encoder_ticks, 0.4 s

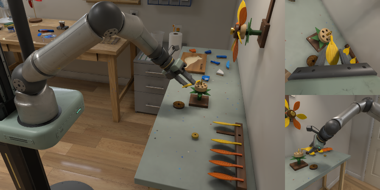R joints 2 51 57 108 -113 58 -124, 589 327 130, 75 6 -66, 60 -50 63, 43. Torso joints 520. Camera 638 -639 658, -23 82 -53, 97 26 -1
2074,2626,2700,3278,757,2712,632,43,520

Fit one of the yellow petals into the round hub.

2071,2633,2694,3279,748,2711,641,34,520
